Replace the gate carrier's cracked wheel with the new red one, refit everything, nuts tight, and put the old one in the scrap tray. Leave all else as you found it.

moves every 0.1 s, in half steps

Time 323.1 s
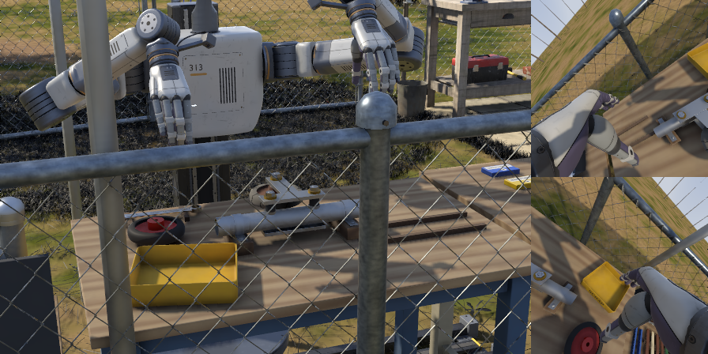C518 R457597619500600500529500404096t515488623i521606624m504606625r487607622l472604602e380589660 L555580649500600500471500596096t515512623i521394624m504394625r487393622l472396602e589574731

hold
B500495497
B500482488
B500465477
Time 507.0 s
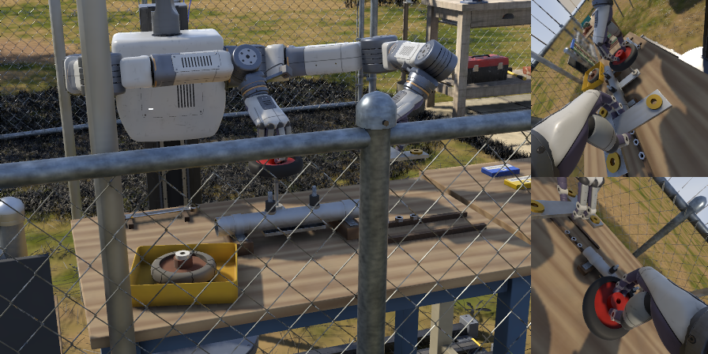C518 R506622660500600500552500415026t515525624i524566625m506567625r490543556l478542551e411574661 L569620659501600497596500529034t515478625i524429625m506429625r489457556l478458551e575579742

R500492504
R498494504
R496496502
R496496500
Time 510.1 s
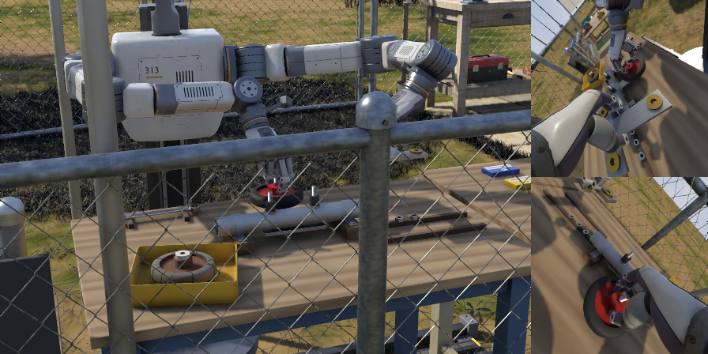C518 R506640661500600501552500415039t515520624i524573626m506574625r490542557l478541551e411588660 L569619659501600497596500529034t515478625i524429625m506429625r489457556l478458551e575579742

Rt500497500i499504500m500504500r500498506l500499504
Rm500501500r500499504l501499503
R500486500m500499500r500500503l501500506
R500464500m500499500r500501504
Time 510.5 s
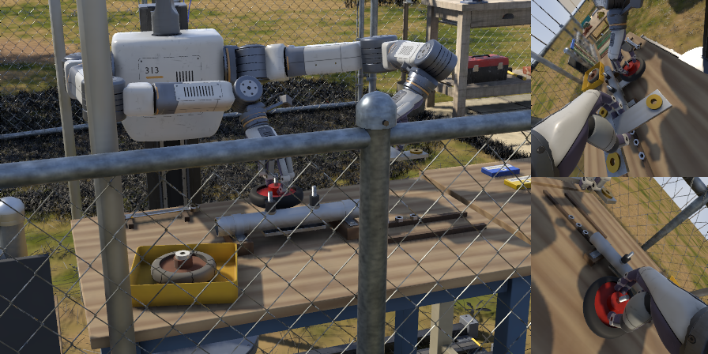C518 R506640661500600501552501415043t515518624i523576626m506576625r490540561l479540556e411587660 L569620659501600497596500529034t515478625i524429625m506429625r489457556l478458551e575579742

R498438496
R491420488r500500502 Li497517495m500515494
R478428463r500500502
R456454428r500499501
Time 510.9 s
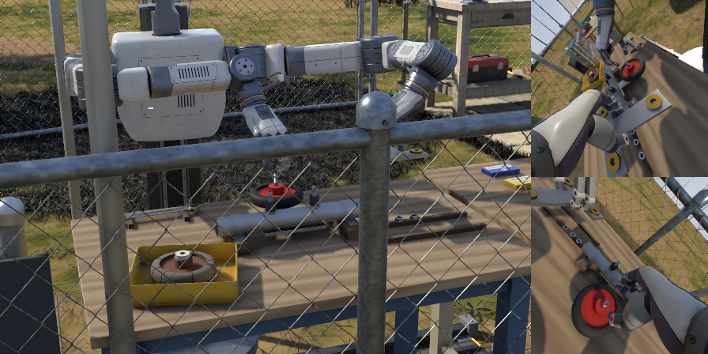C518 R504627658500600501553500415042t515518624i523576626m506576625r490541565l479539559e409580659 L569619659501600497596500529034t515478625i523429625m506429625r489457556l478458551e575579742

R439482399
R432494385
R430498383
R430500383e431516487
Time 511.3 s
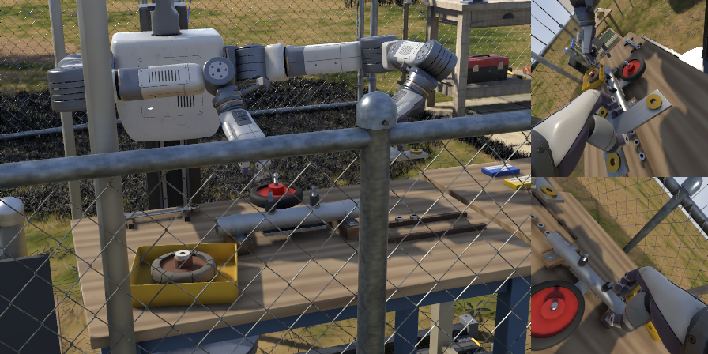C518 R491625635500600501552501415042t515518624i523576626m506576625r490540566l479539559e395580656 L569619659501600497596500529034t515478625i523429625m506429625r489457556l478458551e575579742

R432498385
R432498383
R432500385
R432502385
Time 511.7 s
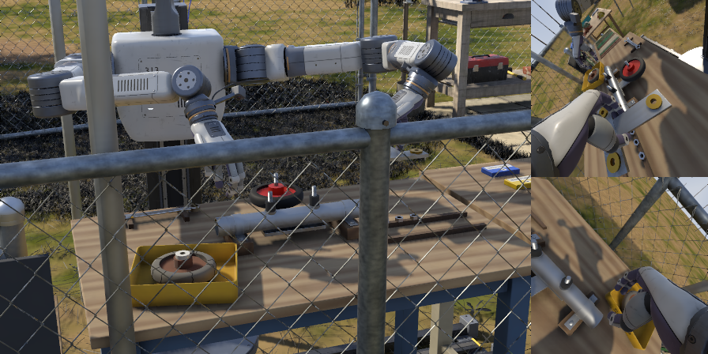C518 R479625615500600501553501415042t515518624i523576626m506576625r490540566l479539559e385582654 L569619659501600497596500530034t515478625i523429625m506429625r489457556l478458551e575579742

R432504385
R430508383498500500500
R435514391
R437518395
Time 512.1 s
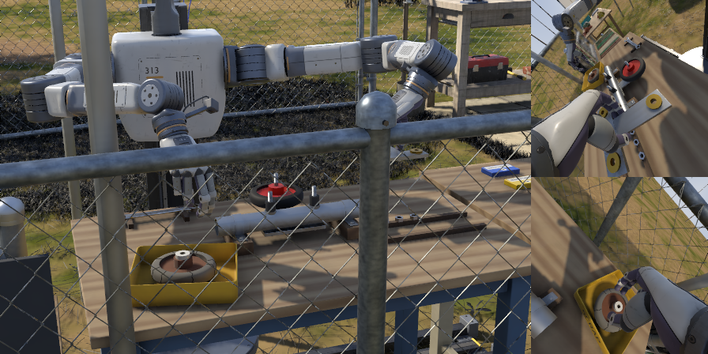C518 R465627591500600501553501415042t515518624i523576626m506576625r490540566l479539559e381585654 L569619659501600497596500530034t515478625i523429625m506429625r489457556l478458551e575579742

R452524418
R470534451
R487534481
R496520496
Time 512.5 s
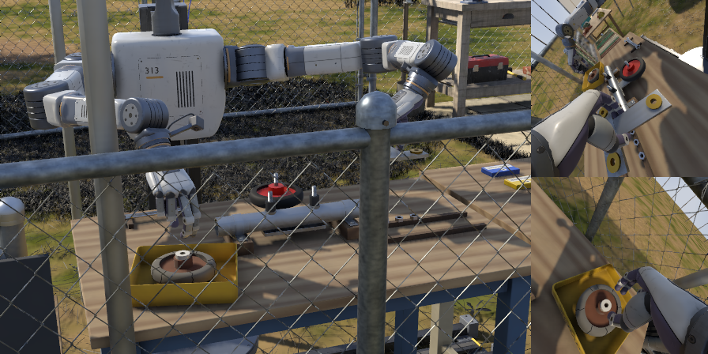C518 R460633582500600501553501415042t515518624i523576626m506576625r490540566l479539559e382588654 L569619659501600497596500529034t515478625i523429625m506429625r489457556l478458551e575579742

hold
hold
hold
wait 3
R500518500
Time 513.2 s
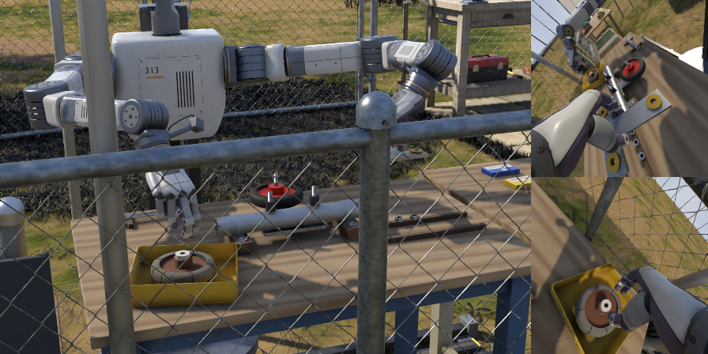C518 R460633581500600500553500415042t515518624i523576626m506576625r490540566l479539559e382589654 L569619659501600497596500529034t515478625i523429625m506429625r489457556l478458551e575579742

R500538500
R500554502
R498550502
R498540502
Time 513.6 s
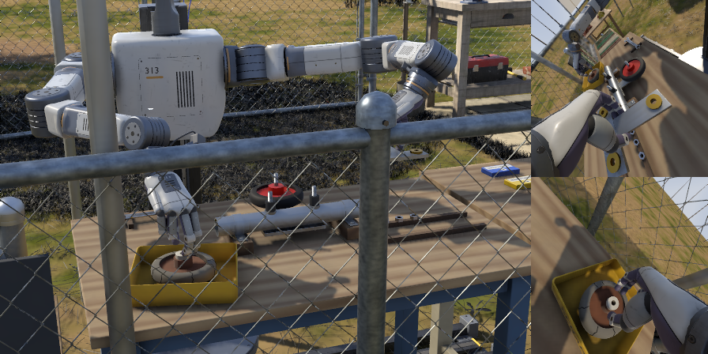C518 R460642582500600500553501415042t515518624i523576626m506576625r490540566l479539559e382593654 L569620659501600497596500529034t515478625i523429625m506429625r489457556l478458551e575579742

R498528500
R500514500
hold
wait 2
Rt500504500i500494500m500495500
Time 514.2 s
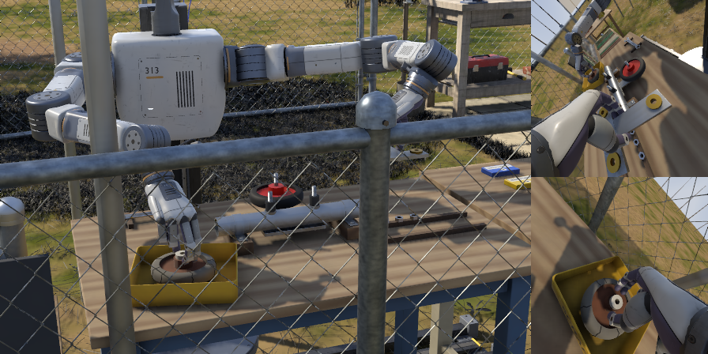C518 R460645581500600500553500415042t515518624i523576626m506576625r490540566l479539559e382595655 L569619659501600497596500529034t515478625i523429625m506429625r489457556l478458551e575579742

hold
Rt500504500i500494500m500495500
Rt500504500i500494500m500495500
Ri500494500m500495500 Lt501469490i499516495
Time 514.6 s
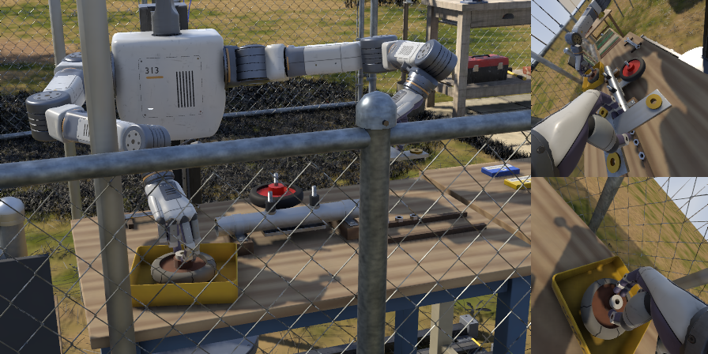C518 R460645581500600500553500415031t515523624i523568626m506570625r490540566l479539559e382595655 L569619659501600497596500529034t515478625i523429625m506429625r489457556l478458551e575579742

Rt500503500i500494500m500495500
Rt500503500i500494500m500495500
Rt500504500i500493499m500499500
Rt500504500i500493499m500501500
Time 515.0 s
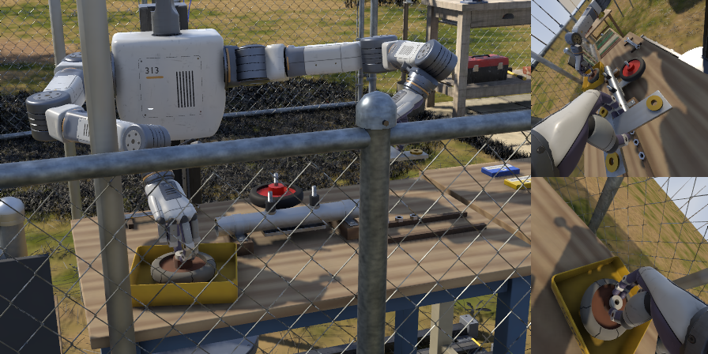C518 R460645581500600500553500415024t515525624i524563626m506565626r490540566l479539559e382595655 L569619659501600497596500529034t514478624i524430625m507429625r489457556l478458551e575579742

Rt500502500i500497499m500498499
Rt501507498i499495498m500496498r500500499l500500499
Rt502511497i498494498m500494498r500500497l500500497 Lt504469490m499516494
Ri498493498
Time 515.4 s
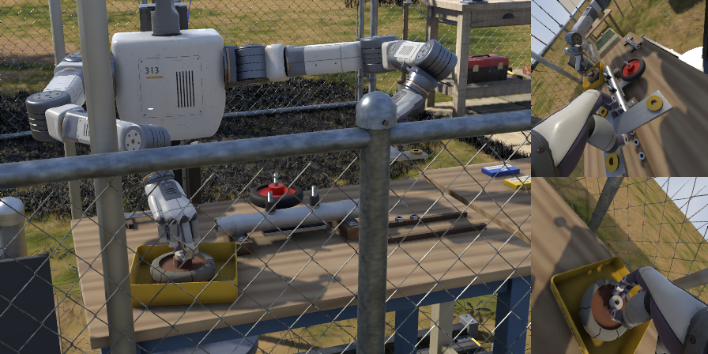C518 R460645581500600500553500415021t515527624i524562626m506564625r490540564l479540558e382595655 L569619659501600497596500529034t514478624i524430625m507429625r489457556l478458551e575579742

Rt501510498i499492498m500494499r500500497
Rr500500497l501501498
Rl501501498
Rr500500497l500501498
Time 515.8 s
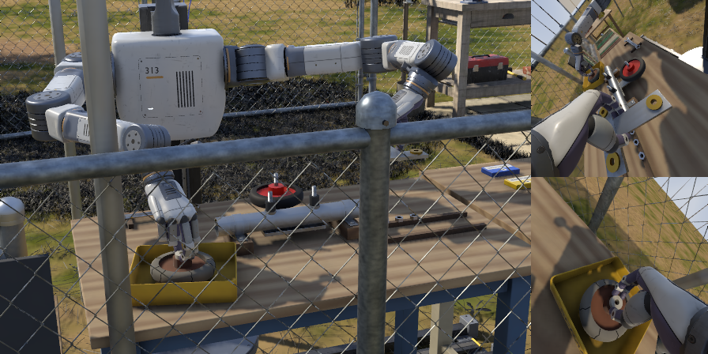C518 R460645581500600500553500415020t515527624i525561626m507563625r491540561l479540555e382595655 L569619659501600497596500529034t515478624i524429625m506429625r489457556l478458551e575579742

hold
R498492502t502511497r500501497l500500498
R498476500t501508499i498495499m500498499
R500458504t501508498l500501498
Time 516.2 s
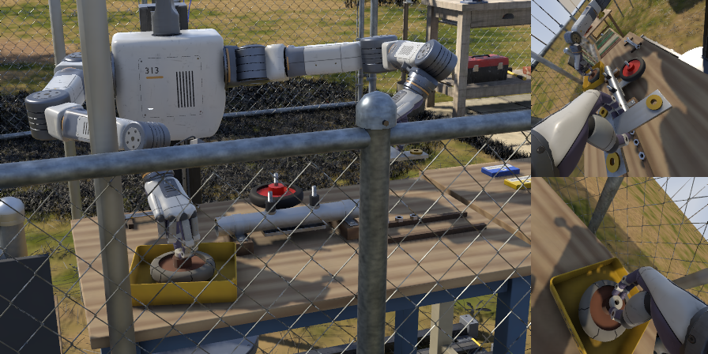C518 R460644582500600500553500415020t515527624i524561626m507563625r491541558l479541553e382594654 L569620659501600497596500529034t515478624i524429625m506429625r489457556l478458551e575579742

R502446510r499501499
R511432527i499494498l500501499
R520412547
R536412572r500501499
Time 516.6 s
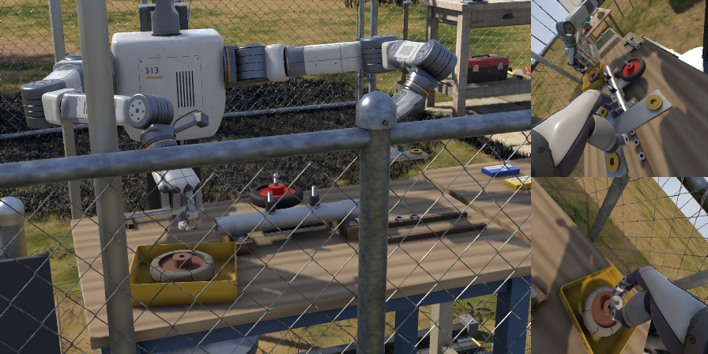C518 R462629587500600500553500415021t515526624i524562626m507563625r490542557l478542552e381588654 L569620659501600497596500529034t515478624i524429625m506429625r489457556l478458551e575579742

R551438600
R564474617t501509498m500496499r500501499
R570494623t502511498i499493498l500500499e516492501
R572500623m499496498e532496500
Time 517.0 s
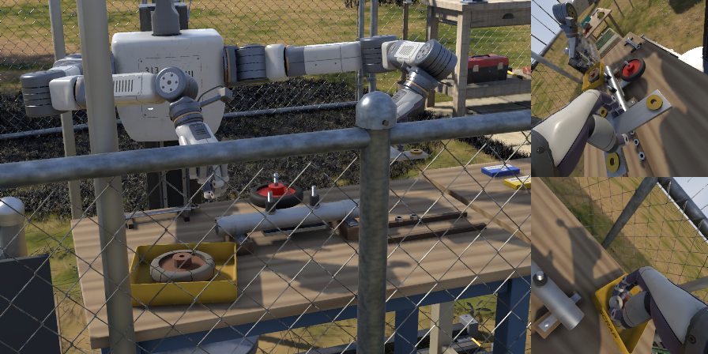C518 R475623609500600500553500415020t515527624i524562626m507563625r490543556l478542551e381582654 L569619659501600497596500530034t515478624i524429625m506429625r489457556l478458551e575579742

R572502627e538496502
R572502627t501511497e550492504
R572502627e556494505
R570502623 Lt504469490i498516496
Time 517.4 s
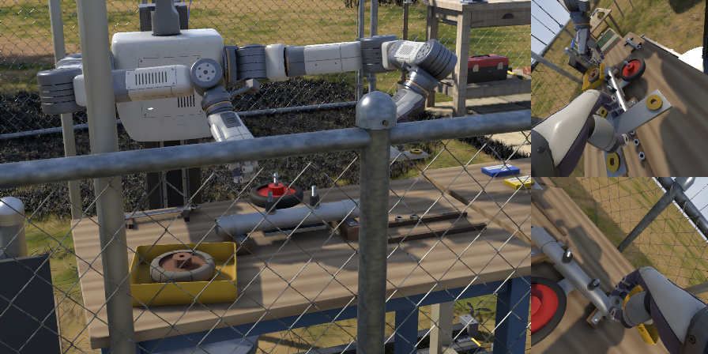C518 R487624630500600500552500415020t516527624i524561626m505563625r490543556l478542551e390581655 L569619659501600497596500530034t515478624i524429625m506429625r489457556l478458551e575579742

R572502625t500508498i499494498m501497499
R568504617t500507498i499495498
R563504609t500508498i499494498
R550510586t500508498i499495498
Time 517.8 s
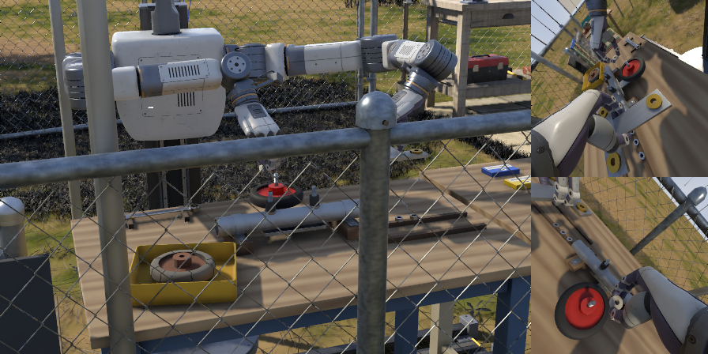C518 R500625652500600500552500415020t516527624i524561626m506563625r490543556l478542551e404579658 L569620659501600497596500529034t516478625i524429625m506429625r489457556l478458551e575579742

R537516558t500509498 L498494500
R520516531
R509510512t500507499
hold
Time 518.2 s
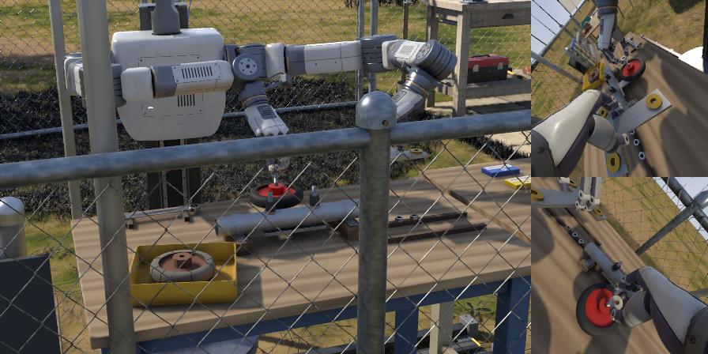C518 R505627660500600500552500415020t515526624i524561625m506563625r490543556l478542551e411580660 L569619659501600497596500529034t516478625i524429625m506429625r489457556l478458551e575579742

Rm500498499
Rt501508498i498496499
hold
hold
